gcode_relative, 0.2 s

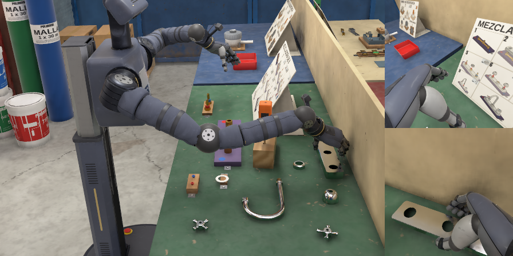R 771 -164 45, 1 47 -88, 100 -2 0, 64, tips 15 7 125, 21 86 126, 4 86 125, -12 87 122, -27 89 109. L 449 349 189, 44 -25 -87, -48 -88 0, 96, tips 15 12 123, 21 -106 124, 4 -106 125, -13 -107 122, -28 -104 102. Base. Camera 418 -1622 838, -7 90 -43, 100 5 -6

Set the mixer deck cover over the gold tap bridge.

T1 G91 G1 X0.0 Y-0.6 Z-10.5 A0.0 B0.0 C0.0 S64.1
